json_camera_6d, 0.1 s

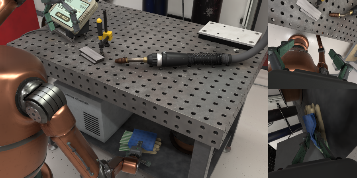R 39 341 1657, 20 -19 96, -11 97 22, 20. L -284 -239 1125, 18 85 50, 82 15 -56, 138. Camera 1329, -1 -80 -60
{"right": {"position": [0.039, 0.341, 1.657], "rotation": [0.973, 0.148, -0.176, -0.108, 0.970, 0.218], "gripper": 0.020}, "left": {"position": [-0.284, -0.239, 1.125], "rotation": [0.546, -0.510, 0.665, 0.818, 0.151, -0.555], "gripper": 0.138}}

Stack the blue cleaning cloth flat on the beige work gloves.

{"right": {"position": [0.039, 0.342, 1.657], "rotation": [0.973, 0.148, -0.176, -0.108, 0.970, 0.218], "gripper": 0.033}, "left": {"position": [-0.284, -0.239, 1.124], "rotation": [0.546, -0.510, 0.665, 0.818, 0.152, -0.555], "gripper": 0.138}}
